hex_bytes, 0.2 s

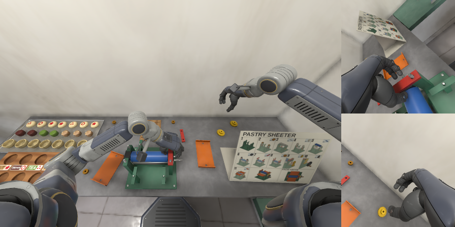R 269 388 400, 0 100 0, -18 0 98, 41, tips 15 19 125, 24 74 126, 6 75 126, -10 40 66, -21 39 59. L 2 520 216, 1 100 1, -100 1 6, 38, tips 15 -20 125, 24 -73 125, 6 -73 126, -10 -41 63, -22 -39 59. Base. Head 0 48. Camera 1528, 0 75 67, 100 0 0

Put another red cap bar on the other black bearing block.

8008008008008008009238008008008008008008008008008008008008008008007FF8027F68008008009A88008008008008008008008008008007FF80E800800800800800800800800
